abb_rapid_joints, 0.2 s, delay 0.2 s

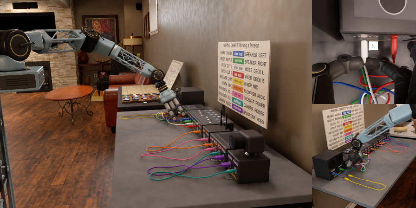R joints -48 84 -51 68 48 34 105, 924 246 30, 38 -25 -89, -25 -96 16, 0, tips 0 -11 155, 30 95 176, 0 9 158, -30 95 176. Torso joints 643. Camera 284 -1398 469, 29 94 -20, 95 -30 -3
MoveAbsJ [-48.0,84.0,-51.3,67.5,48.5,33.7,104.8], vmax, fine, tool0;
g_MoveTo 0.0;
Set_thumb [0.0,-11.2,155.1];
Set_index [30.3,94.8,175.9];
Set_middle [0.0,8.7,157.7];
Set_ring [-30.3,95.4,175.9];
Set_torso [642.6];

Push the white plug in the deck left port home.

MoveAbsJ [-47.5,83.9,-51.3,67.0,48.3,34.3,104.8], vmax, fine, tool0;
Set_thumb [0.0,-5.0,152.4];
Set_index [30.3,108.8,168.9];
Set_middle [0.0,-4.3,150.3];
Set_ring [-30.3,107.1,169.6];
